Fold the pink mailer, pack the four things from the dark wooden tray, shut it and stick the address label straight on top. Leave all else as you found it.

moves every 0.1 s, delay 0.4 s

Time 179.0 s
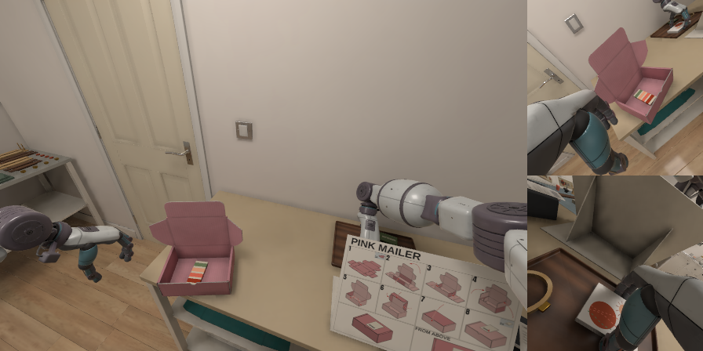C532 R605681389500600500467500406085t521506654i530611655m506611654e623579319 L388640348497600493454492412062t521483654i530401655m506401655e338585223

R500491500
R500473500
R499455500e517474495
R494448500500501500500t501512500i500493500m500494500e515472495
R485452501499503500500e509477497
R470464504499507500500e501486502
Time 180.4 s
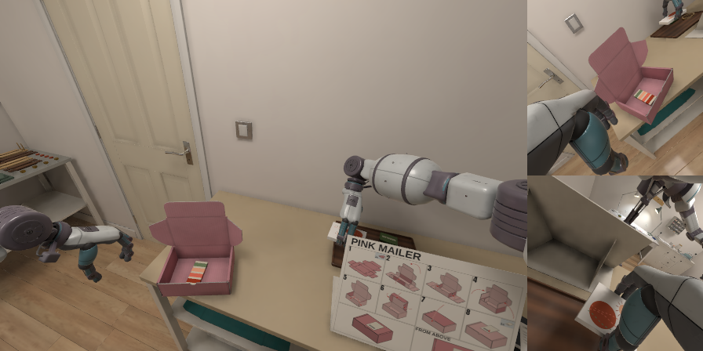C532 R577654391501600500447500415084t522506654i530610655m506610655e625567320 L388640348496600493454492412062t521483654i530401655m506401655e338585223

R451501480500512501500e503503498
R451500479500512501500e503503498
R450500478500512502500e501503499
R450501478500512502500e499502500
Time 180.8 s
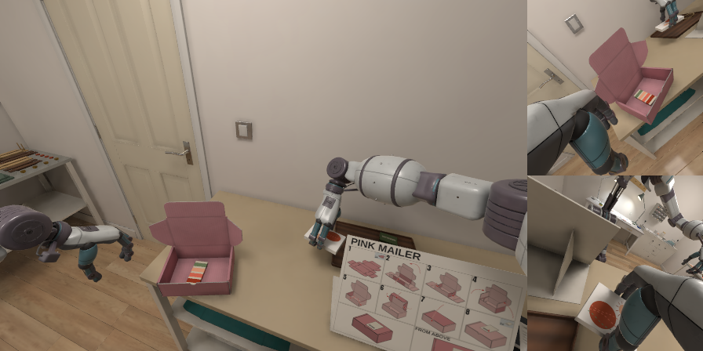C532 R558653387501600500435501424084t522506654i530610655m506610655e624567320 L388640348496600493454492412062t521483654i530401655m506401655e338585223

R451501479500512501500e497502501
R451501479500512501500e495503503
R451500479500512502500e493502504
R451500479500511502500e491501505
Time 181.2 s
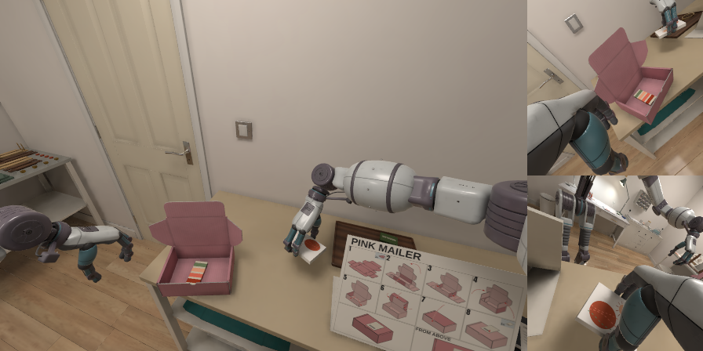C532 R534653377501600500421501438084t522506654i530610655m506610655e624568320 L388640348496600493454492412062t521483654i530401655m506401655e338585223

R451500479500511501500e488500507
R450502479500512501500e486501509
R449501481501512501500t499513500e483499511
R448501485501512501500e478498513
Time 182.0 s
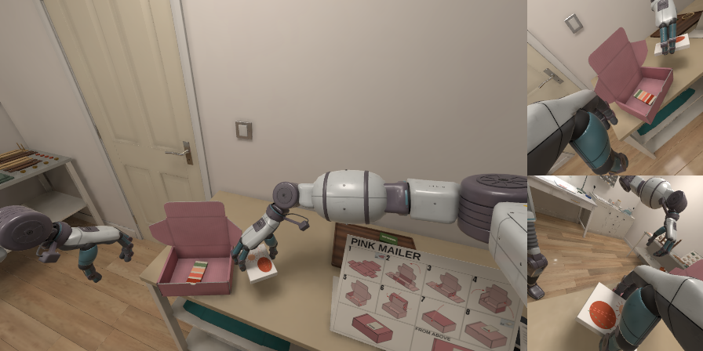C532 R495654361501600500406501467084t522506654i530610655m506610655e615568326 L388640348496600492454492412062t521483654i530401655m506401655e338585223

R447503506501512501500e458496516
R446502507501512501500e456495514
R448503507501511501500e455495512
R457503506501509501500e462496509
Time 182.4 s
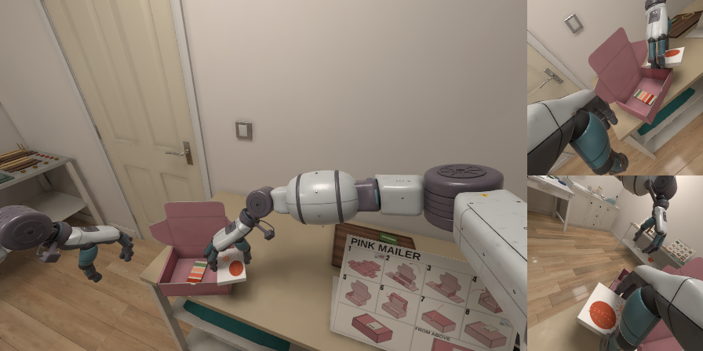C532 R473655360501600499401501484084t521506654i530610655m506610655e601566333 L388640348496600492454492412062t521483654i530401655m506401655e338585223

R469502505501507501500
R484501503
hold
hold
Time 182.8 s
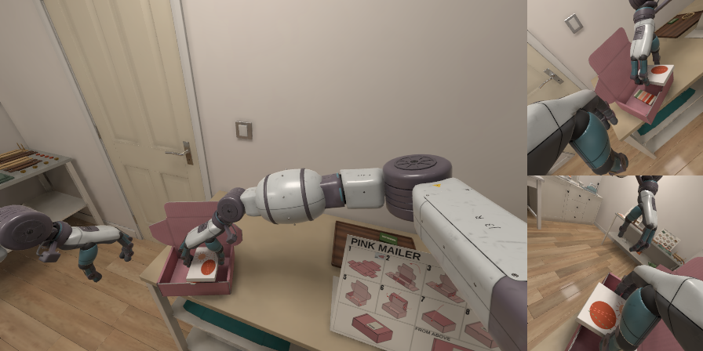C532 R451656363501600499400501500084t521506654i530610655m506610655e582564339 L388640348496600492454492412062t521483654i530401655m506401655e338585223

hold
R493507510
R486515518
R485524517
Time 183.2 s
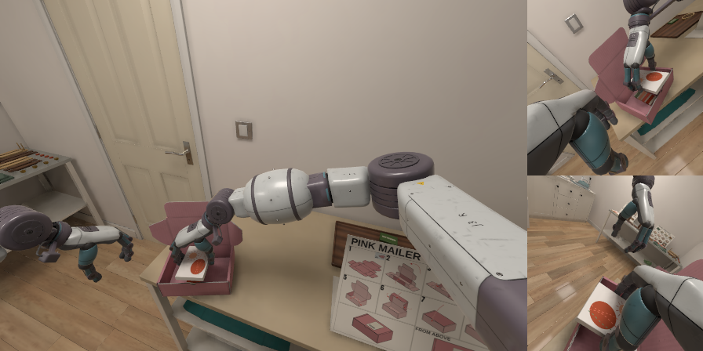C532 R445656364500600499400500505084t521506654i530610655m506610655e575564341 L388640348496600492454492412062t521483654i530401655m506401655e338585223

R490528513e483518499
R495530507
R499530502
R500526499
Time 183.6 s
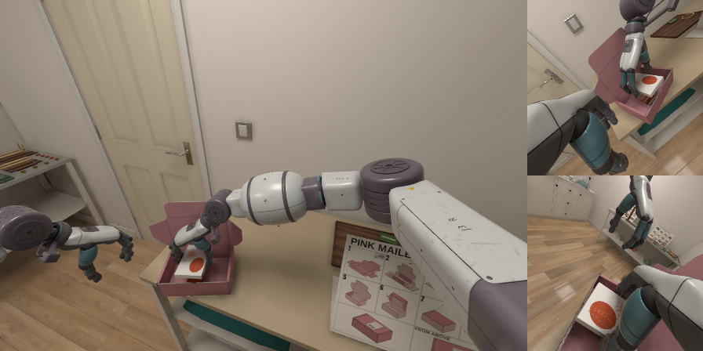C532 R442660368500600499400500505084t521506654i530610655m506610655e571567341 L388640348496600492454492412062t521483654i530401655m506401655e338585223

R500520500
R500514500
R500511500501501500500
R500506501e498499500
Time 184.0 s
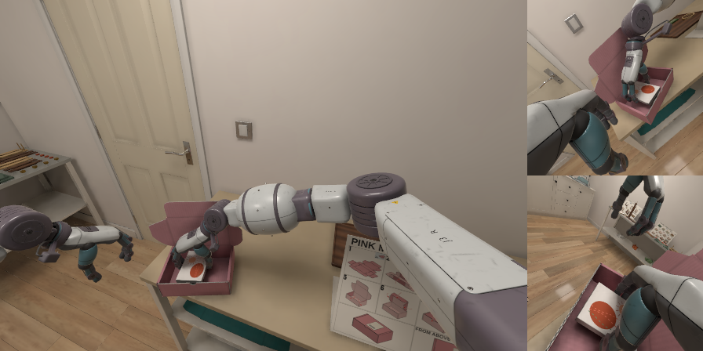C532 R440673371500600499400500505084t521506654i530610655m506610655e566576340 L388640348496600492454492412062t521483654i530401655m506401655e338585223

R500502500
hold
hold
Rt501509500i500495500m500495499
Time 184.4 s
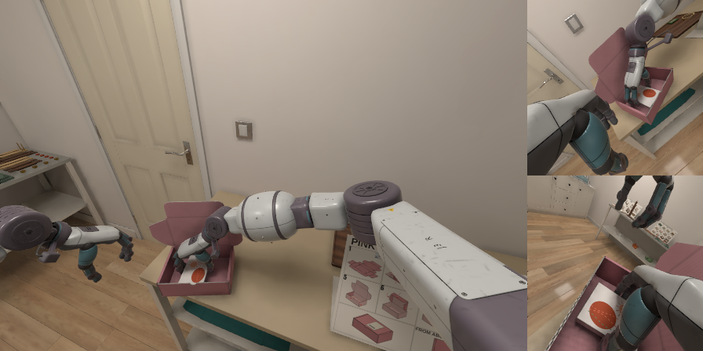C532 R440679371500600500400500506084t521506654i530610655m506610655e564580339 L388640348496600492454492412062t521483654i530401655m506401655e338585223

R500499500t500503500i500498500m500498500
R500498500t500499500i500501500m500501500
R500494500
R501476500i500501500m500501500
R502456499t500500501i500501500m500501500e511472506
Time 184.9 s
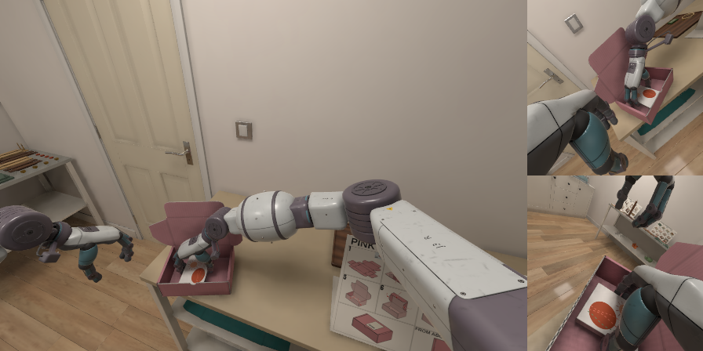C532 R440679371500600500400500506085t521505654i530610655m506610654e564580339 L388640348497600492454492412062t521483654i530401655m506401655e338585223

R507448492t500498500i500504500m500504500e518464506
R516455484499499500500t500493500i500507500m500508500e525468503
R533471483499497500500e537479498
R546484485499496500500i500504500e547488493
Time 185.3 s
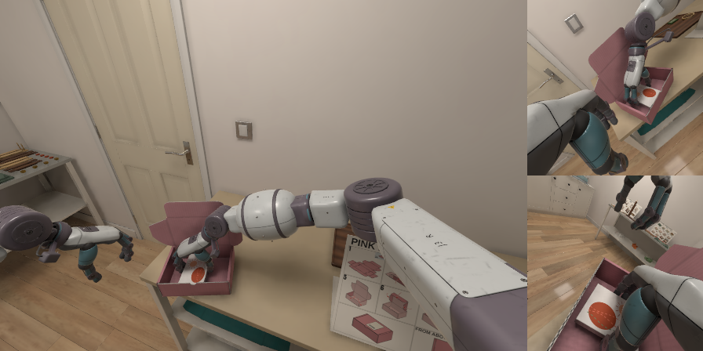C532 R440672371500600501400500506088t521504654i530612655m506612655e567574340 L388640348497600492454492412062t521483654i530401655m506401655e338585223

R554495488499495500500e551497489
R556498491499494500500e550501486
R556498493499493499500e549502483
R555499494499493499500e547503482
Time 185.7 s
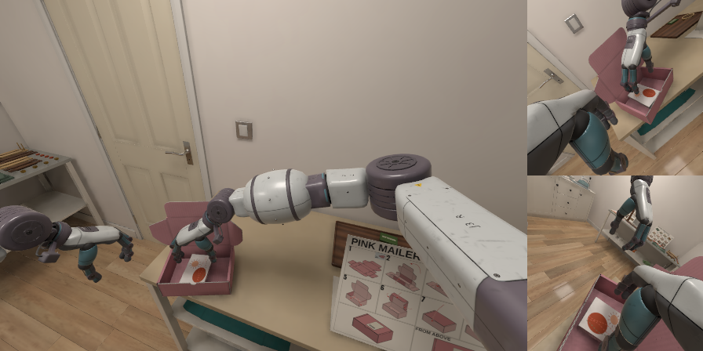C532 R450656365500600501400500503101t521497654i530618655m506619655e582563340 L388640348497600493454492411062t521483654i530401655m506401655e339585223

R555500498499493499500e545503480
R556501504499493499500e541504479
R554499512499493500500e536504480
R553501517499494500500e530506482
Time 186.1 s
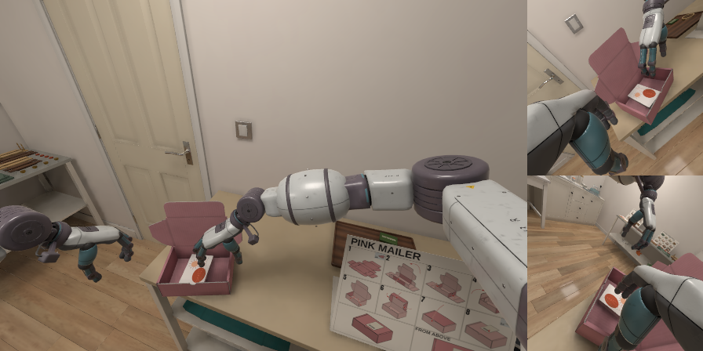C532 R473654361500600501400500494103t521497654i530620655m506620655e603563333 L388640348497600493454492412062t521483654i530401655m506401655e338585223

R551502523499494499500e524506485
R550500528499493499500e518504487
R549501528499493499500e514504490
R548501529500494499500e511503492
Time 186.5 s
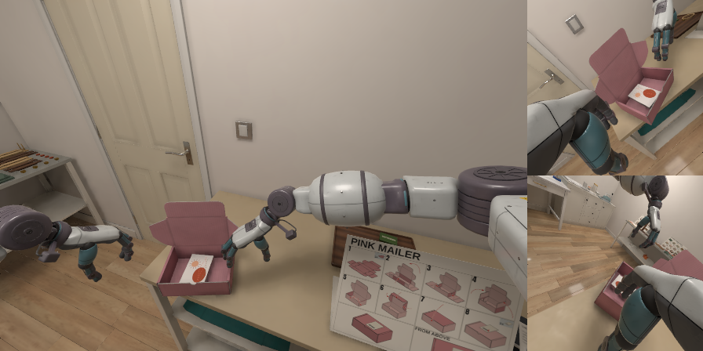C532 R496654364499600501401499484103t521497654i530620655m506620655e619565325 L388640348497600493454492412062t521483654i530401655m506401655e338585223

R548501529500494499500e508503493
R548500529500494500500e506502495
R549501529499494500500e504502497
R549502528499494499500e501502500
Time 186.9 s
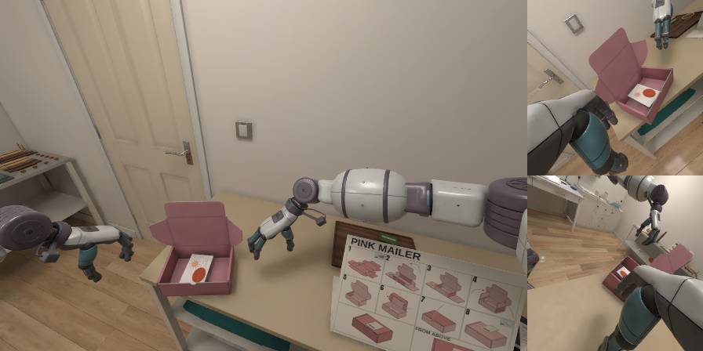C532 R514654373500600500403500476103t521497654i530620655m506620655e625566320 L388640348497600493454492412062t521483654i530401655m506401655e338585223

R548500529500494499500e498500501
R548500529501493499500e495500503
R547501529500493499500e492501505
R548502527500494498500e490502507
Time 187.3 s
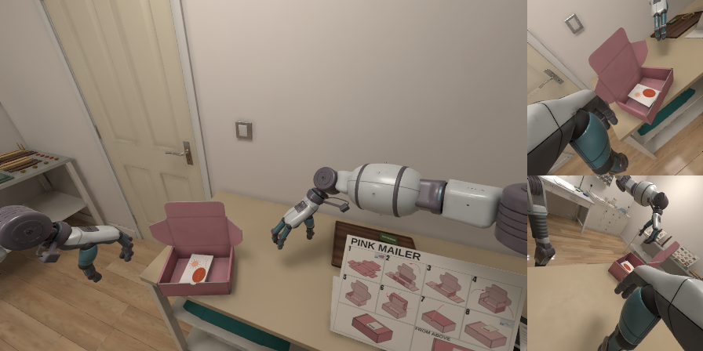C532 R535654385499600500405499468103t521497654i530620655m506620655e628568318 L388640348497600492454492412062t521483654i530401655m506401655e338585223

R549501525500494498500e490502507
R551500521501494499500e491500506
R553504511500493499500e495502503
R555504504500493499500e502501499
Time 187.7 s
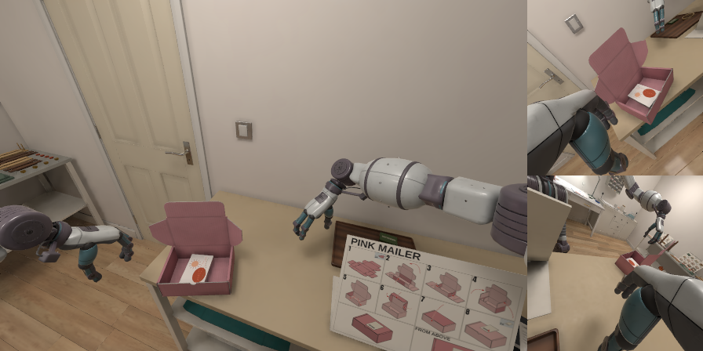C532 R555654397499600500409499458103t521497654i530620655m506620655e627568319 L388640348496600492454492412062t521483654i530401655m506401655e338585223

R555506495500494498500e509501494
R555507489500494498500e514500490
R554505486500493499500e514498488
R553507483500493499500e514500488
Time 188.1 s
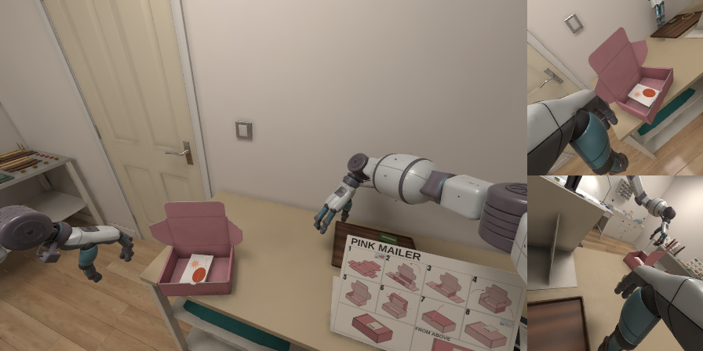C532 R579654405498600500414499449103t521497654i530620655m506620655e624570320 L388640348496600493454492412062t521483654i530401655m506401655e338585223

R552506484500494499500e514500489
R553505485500494499500e512500490
R553507484499494499500e509502492
R553505485500494499500e508501493
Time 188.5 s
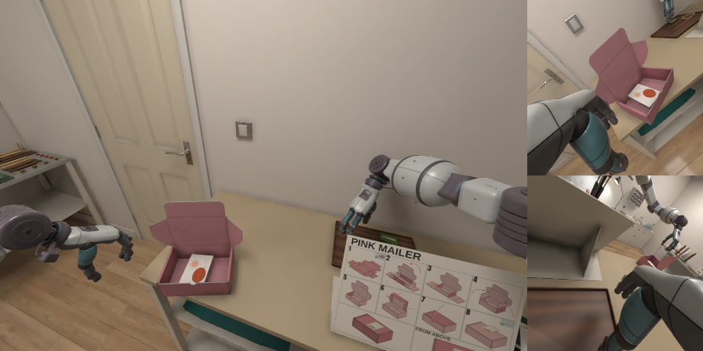C532 R600656401499600500419499442103t521497654i530620655m506620655e629569317 L388640348496600493454492412062t521483654i530401655m506401655e338585223

R553506485500494499500e506502495
R551506485500494499500e503503497
R542505487499495499500e501503498
R530503492500496499500
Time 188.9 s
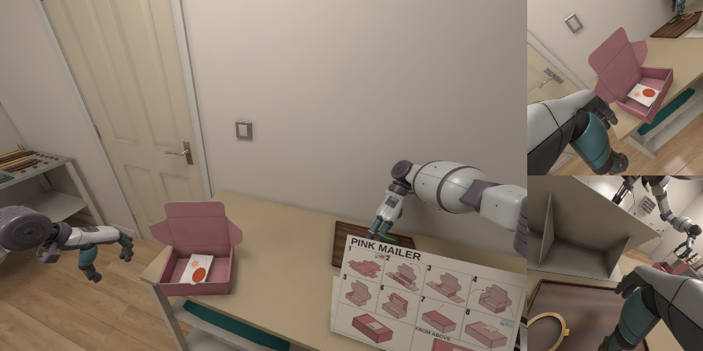C532 R625659394499600500425500434103t521497654i530620655m506620655e635570311 L388640348497600493454492412062t521483654i530401655m506401655e338585223

R515503496
R504500499
R500499500
hold
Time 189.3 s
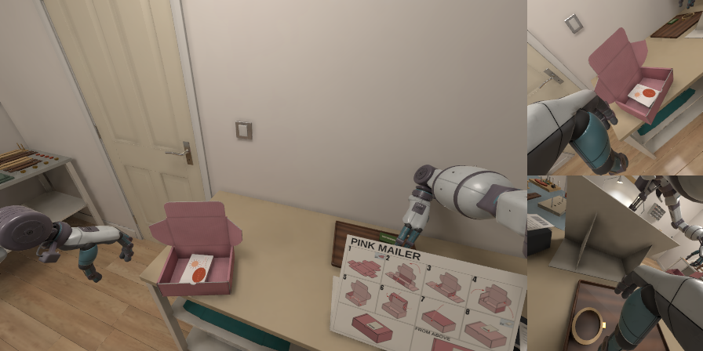C532 R644661388499600500430499428103t521497654i530620655m506620655e636571310 L388640348496600493454492411062t521483654i530401655m506401655e338585223

R500503500t500499500m500498500
R500515499t500503500i500496500m500495500
R501529498
R501537498
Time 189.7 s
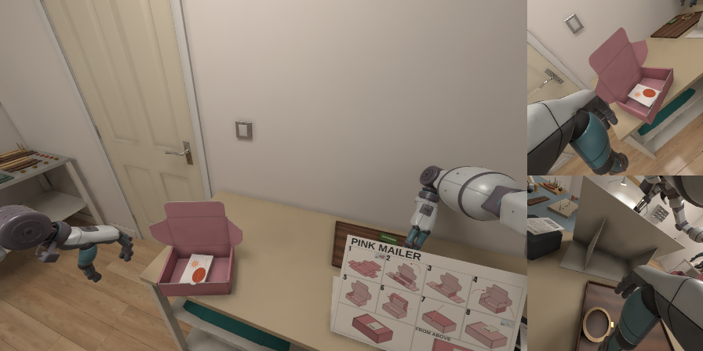C532 R647661387500600500431500427103t521497654i530620655m506620655e636571310 L388640348497600492454492412062t521483654i530401655m506401655e338585223

R500535500t500502500i500498500
R500528500
R500519500t500503500i500498500m500498500
R500512500t500498500i500500499m500499500
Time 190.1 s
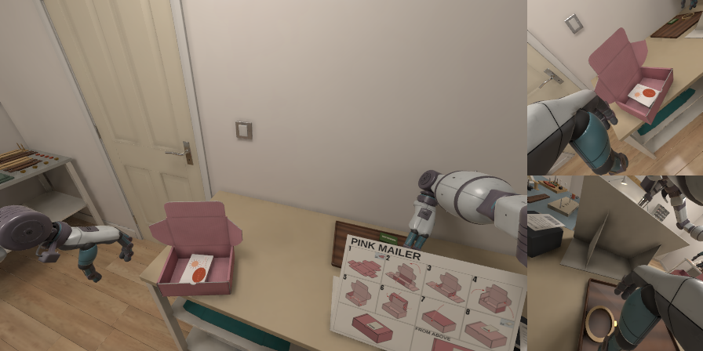C532 R647667387500600500431500427097t521499654i530616655m506616655e634575312 L388640348496600492454492412062t521483654i530401655m506401655e338585223

R500509500t500500499
R500505500t500505500i500496500m500498500
Rt501513501i500491501m500496500
Rt500500499i500501500m500501500
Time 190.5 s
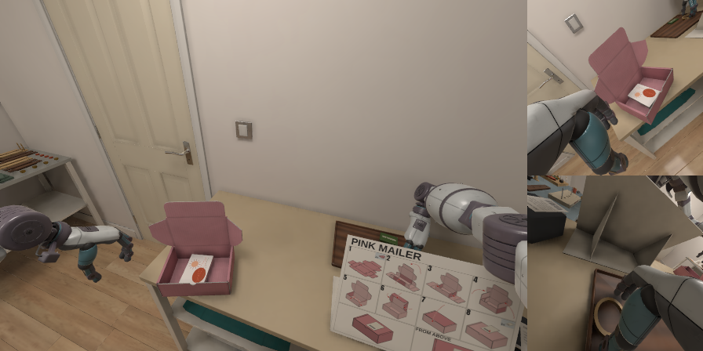C532 R647680386500600500431500427092t521502654i530614655m506614655e624584316 L388640348496600492454492412062t521483654i530401655m506401655e338585223

R501503500t500497499
Rt500497499i500499500m500498500
Rt500503500i500495500m500495501
Rt500506500
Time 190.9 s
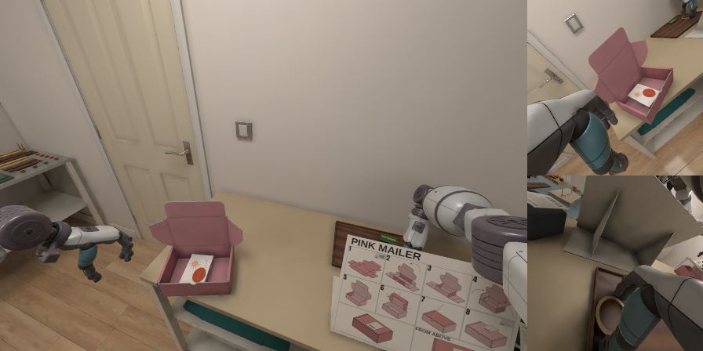C532 R647681387500600500431500427087t521504654i530610655m506613654e623585316 L388640348497600493454492412062t521483654i530401655m506401655e338585223

Rt500507500i500495500m500495500
Rt500506500i500495500m500495500
Rt500506500i500495500
Ri500495500m500495500
